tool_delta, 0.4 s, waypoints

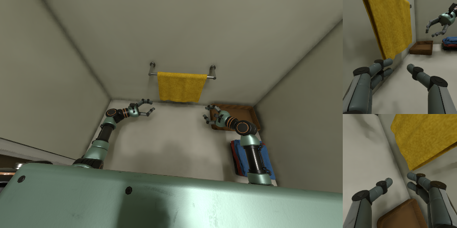R 219 585 390, -50 50 71, 38 -61 70, 30, tips 0 -24 145, 12 23 147, -12 23 146. L -132 606 455, 90 12 42, 39 23 -89, 30, tips 0 24 145, 12 -23 146, -12 -23 146. Base. Head 5 57. Camera 790, 0 84 54, 100 0 0

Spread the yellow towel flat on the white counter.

R488510512514518523501t500500500i500500500m500499500 L497487504500500492501t500500500i500501500m500501500
